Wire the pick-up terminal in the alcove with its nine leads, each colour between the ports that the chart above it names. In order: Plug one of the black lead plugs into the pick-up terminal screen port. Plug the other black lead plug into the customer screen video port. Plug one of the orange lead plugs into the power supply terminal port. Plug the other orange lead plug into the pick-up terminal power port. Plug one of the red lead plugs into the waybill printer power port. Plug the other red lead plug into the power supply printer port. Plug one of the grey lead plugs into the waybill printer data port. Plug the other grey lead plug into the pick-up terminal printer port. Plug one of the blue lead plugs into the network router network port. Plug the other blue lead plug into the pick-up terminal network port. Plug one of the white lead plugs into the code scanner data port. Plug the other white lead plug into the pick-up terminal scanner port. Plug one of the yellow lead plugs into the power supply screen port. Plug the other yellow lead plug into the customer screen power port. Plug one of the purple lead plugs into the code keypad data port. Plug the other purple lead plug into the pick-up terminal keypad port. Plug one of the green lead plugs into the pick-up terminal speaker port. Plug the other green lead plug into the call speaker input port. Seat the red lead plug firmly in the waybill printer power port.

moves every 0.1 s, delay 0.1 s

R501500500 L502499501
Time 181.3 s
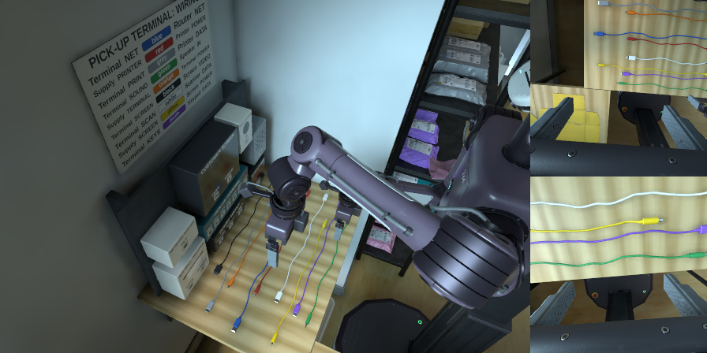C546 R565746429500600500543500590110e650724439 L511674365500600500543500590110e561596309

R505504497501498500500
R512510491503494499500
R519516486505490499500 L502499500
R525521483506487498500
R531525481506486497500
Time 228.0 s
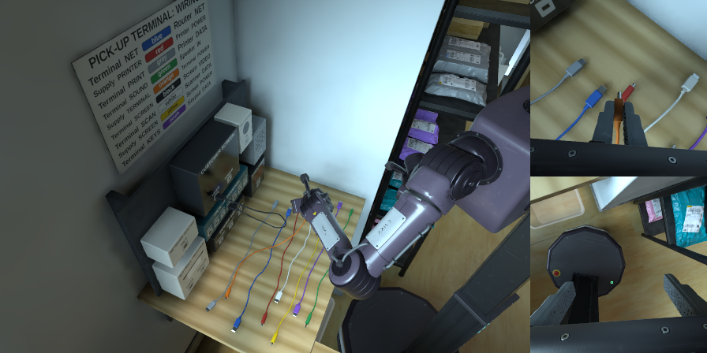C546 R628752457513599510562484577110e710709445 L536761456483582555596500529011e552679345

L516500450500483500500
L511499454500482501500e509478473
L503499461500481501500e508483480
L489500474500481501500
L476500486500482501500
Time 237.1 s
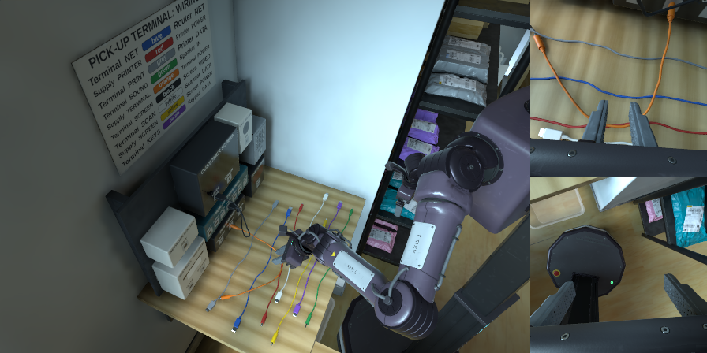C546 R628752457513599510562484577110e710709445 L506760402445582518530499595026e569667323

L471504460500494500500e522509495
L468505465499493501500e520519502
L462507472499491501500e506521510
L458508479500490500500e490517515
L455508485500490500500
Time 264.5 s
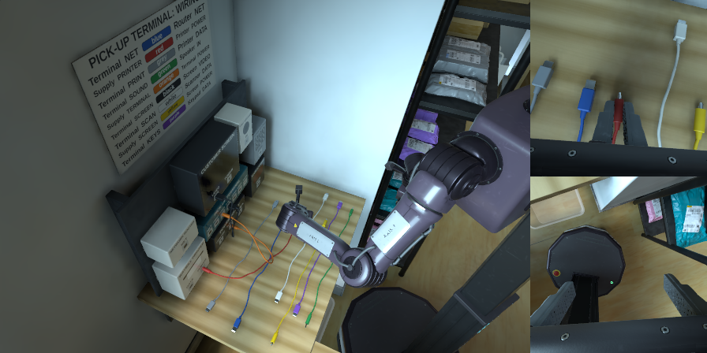C546 R628752457513599510562484577110e710709445 L533774460515582556596500474011e561695360

L506481481500490501500
L506479472500485501500
L505482467500483500500
L502487465500483499500e530492467
L497491463500482500500e532492470
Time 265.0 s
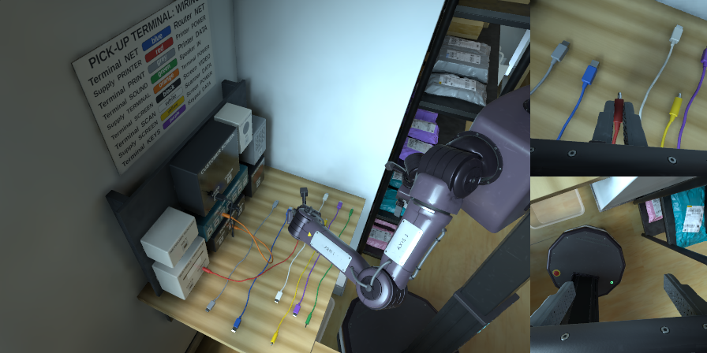C546 R628752457513599510562484577110e710708445 L535765446501582557600500497011e573691341

L493494462500482500500
L490495460500482500500
L489495459501482501500
L488495459501482501500
L488495459500482500500
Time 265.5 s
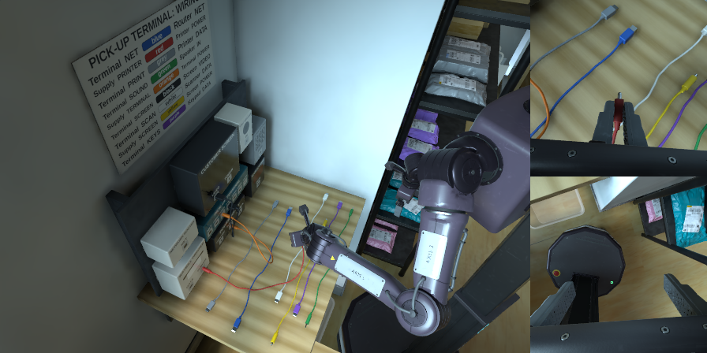C546 R628752457513599510562484577110e710709445 L530762424482582555595500532011e590684328

L488495459500483500500
L487496459500483501500
L486496460500482501500
L486496463500482500500
L483497470500482500500
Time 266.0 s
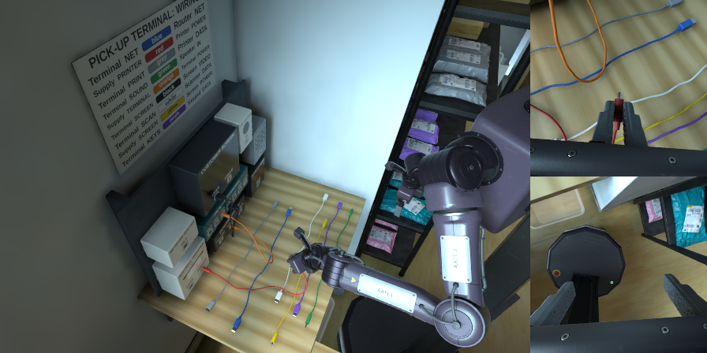C546 R628752457513599510562484577110e710709445 L522759402464581546579500562011e604680324

L478499479500482500500
L471501492500482500500
L466504503500483500500
L462505515499485500500
L459505523499487500500
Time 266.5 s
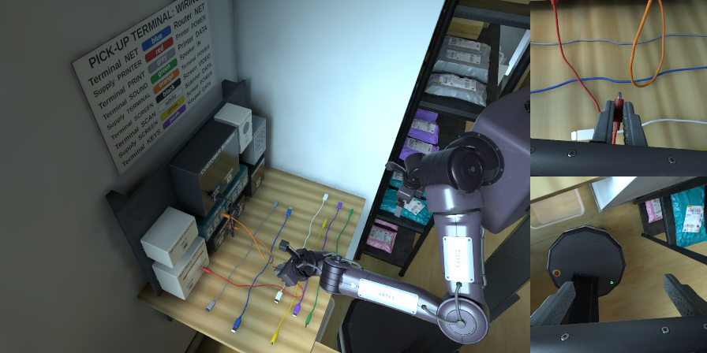C546 R628752457513599510562484577110e710709445 L506761396452582532554499584011e599689331

L460504530500491500500
L463503533500495500500
L464502534
L465502532
L469501527
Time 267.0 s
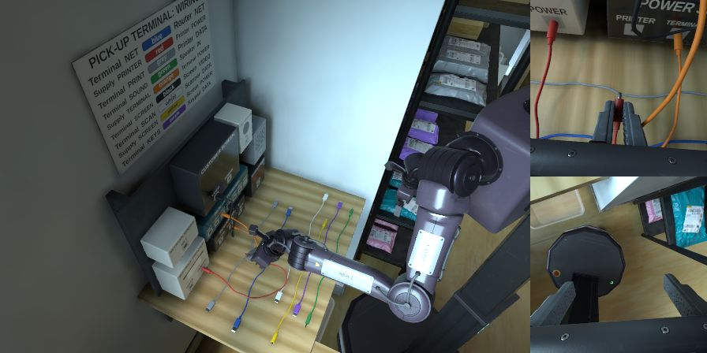C546 R628752457513599510562484577110e710709445 L484763413449582525544500590011e579698348

L474500521
L482499513
L490499507
L497499503
hold
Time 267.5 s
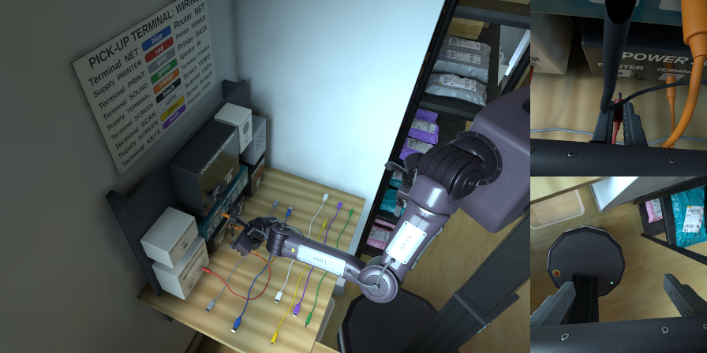C546 R628752457513599510562484577110e710709445 L472764422449582525544500590011e571699356

hold
hold
L497499502
L492499503499499500500
L491498503499499499500
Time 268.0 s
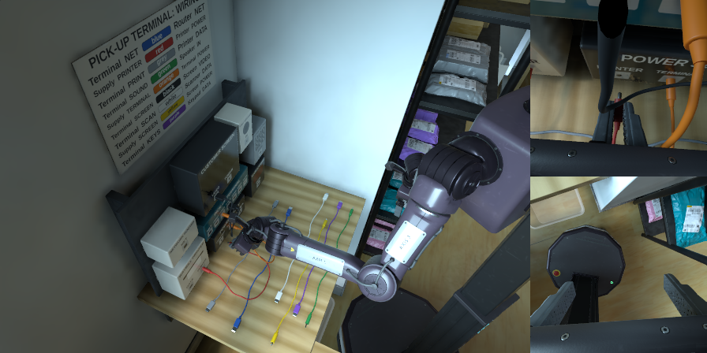C546 R628752457513599510562484577110e710709445 L471764423448582525544500590011e569699358

L493498502500499499500
L495498501
L497498501
hold
hold
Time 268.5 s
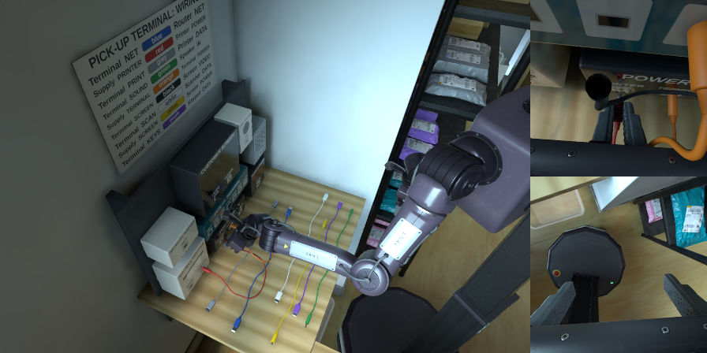C546 R628752457513599510562484577110e710709445 L468764424449582524543500590011e567699360

hold
L501498500
L500498500
hold
L500499500
L499499501
L498498502
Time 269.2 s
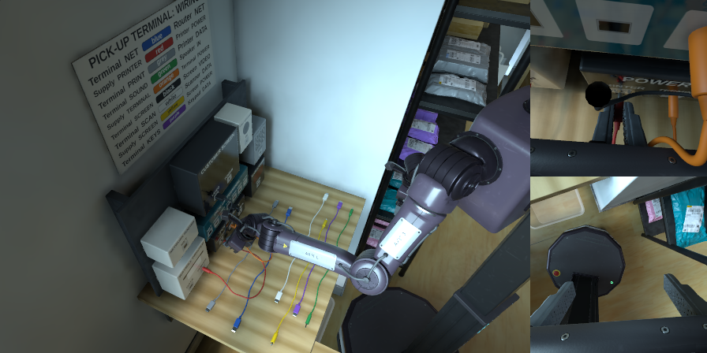C546 R628752457513599510562484577110e710709445 L467764424449583524543500590011e566699361

L497498502
L496498503
L494497503
L493497504
L492497504
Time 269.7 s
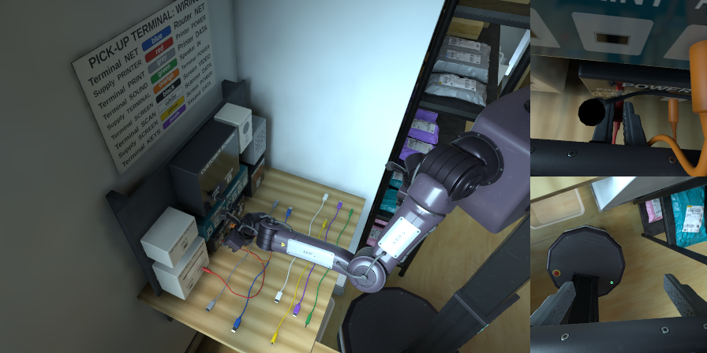C546 R628752457513599510562484577110e710709445 L466764424450583524543500590011e564698363

L491497505
L491497505
L494497503
L497497502
L500497500
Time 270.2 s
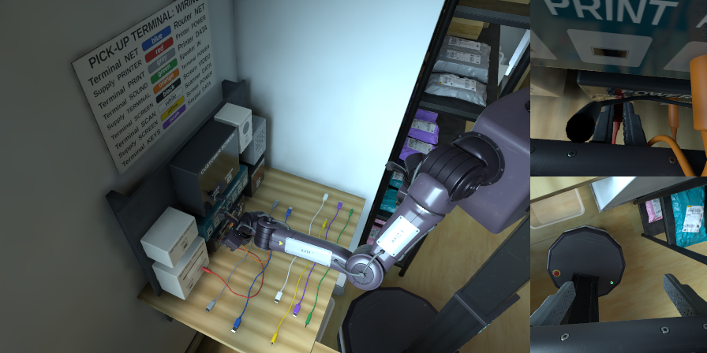C546 R628752457513599510562484577110e710709445 L465764425450583524543500590011e564698363

L502497500
L503497500
L503497500
hold
hold
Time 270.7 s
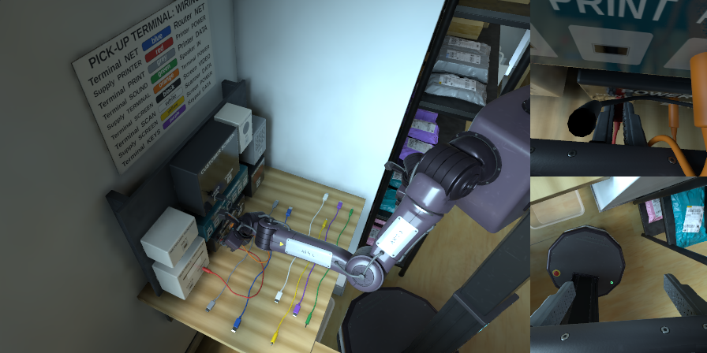C546 R627752457513599510562484577110e710709445 L465764425449583524543500590011e565698362

hold
L503497500500500500515
hold
hold
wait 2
L501500499
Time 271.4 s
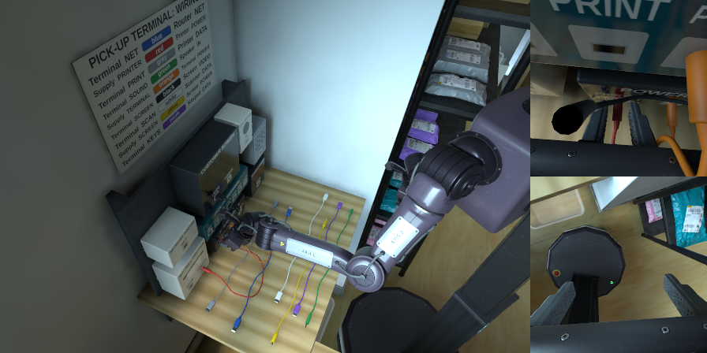C546 R628752457513599510562484577110e711709445 L465764425449582524543500590026e565698362

L503499498
L508495496
L516493491
L523493484
L531494478e523498473
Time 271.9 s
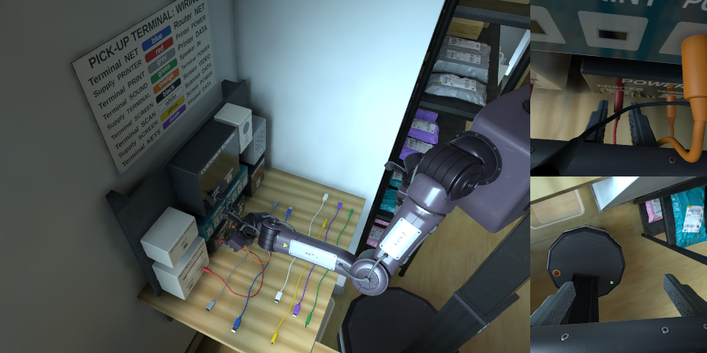C546 R628752457513599510562484577110e710709445 L470762422449583524543500590026e570699357

L537496473500501501500
L539498469
L538499467
L536498465501499500500
L531497462501497501500
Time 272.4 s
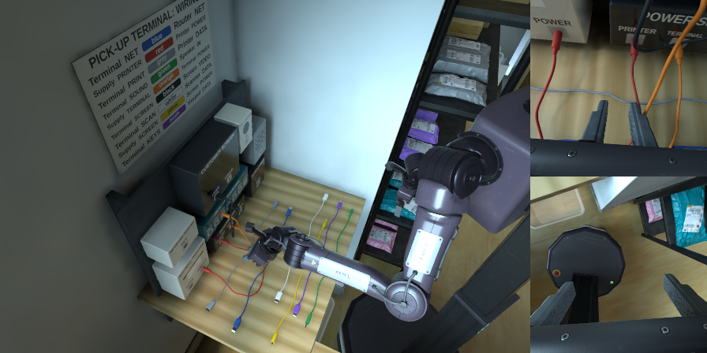C546 R628752457513599510562484577110e710709445 L490761406449582525543500590026e590695339

L521494457500493501500
L508490453500489501500
L494488455501486501500
L482490460500484501500e501499499
L473492468500483500500e488504504
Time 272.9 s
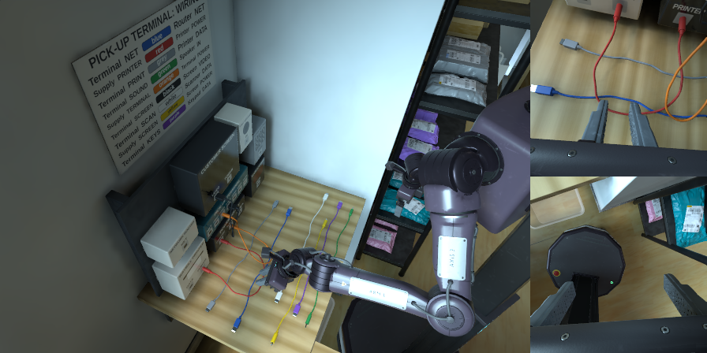C546 R628752457513599510562484577110e710709445 L494756382443581515525499597026e601691334

L467494475500482500500
L464497479499482500500
L462497481499483499500
L463497482500483499500
L464498483500483499500
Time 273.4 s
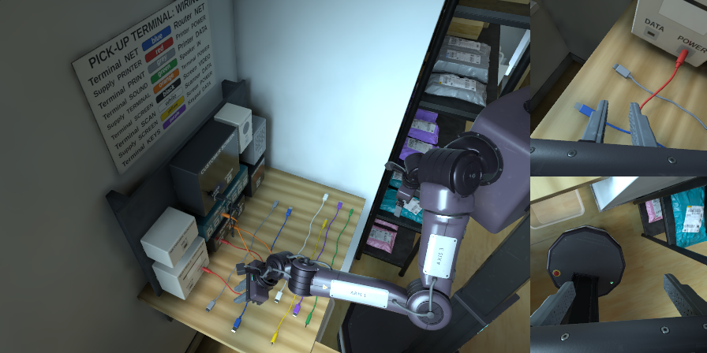C546 R628752457513599510562484577110e710709445 L474754369442582496492500600026e587696341

L468500486500483499500
L472501490500482500500
L480505496500482500500
L488508502500483500500
L494511507500483500500
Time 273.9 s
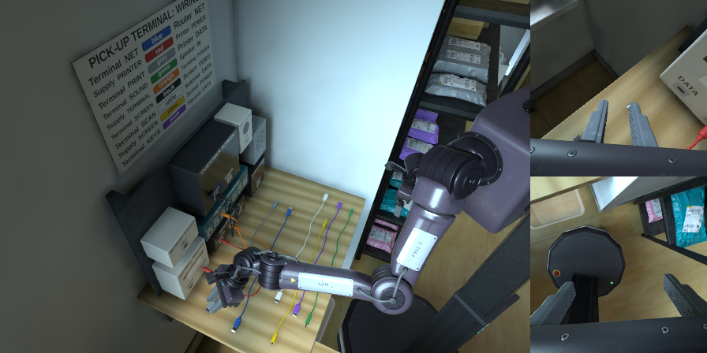C546 R628752457513599510562484577110e710709445 L459757364448583477459500591026e571696351

L497512510500483501500
L500513512499483501500
L501514512499483500500
L501513511500485500500
L501510510500487501500
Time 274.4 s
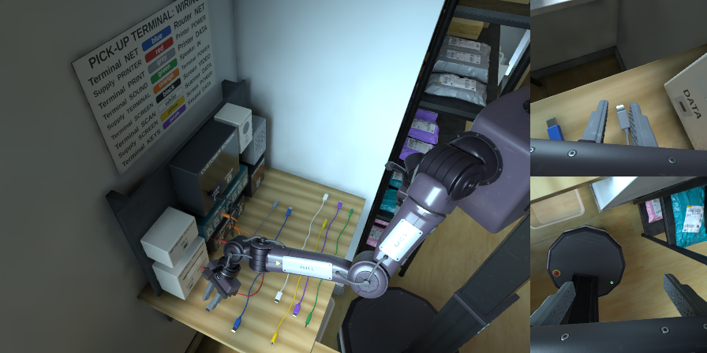C546 R628752457513599510562484577110e710709445 L457765370458582461432500573026e561696361

L502507507500490501500
L501504504500494500500
L501501502500497500500
hold
hold
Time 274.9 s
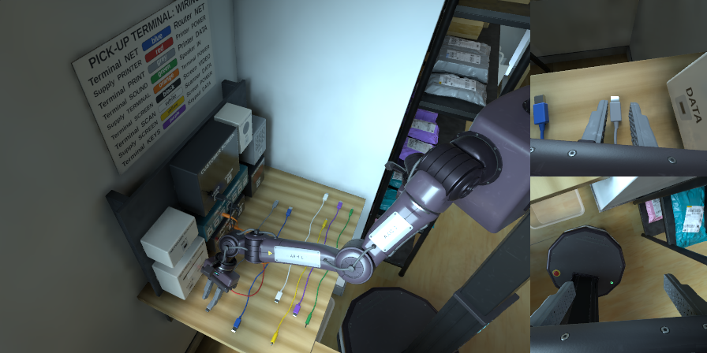C546 R628752457513599510562484577110e710709445 L457768373463582456423500564026e558695366

hold
L503505499
L504511498500499500500
L503511499
L501508499
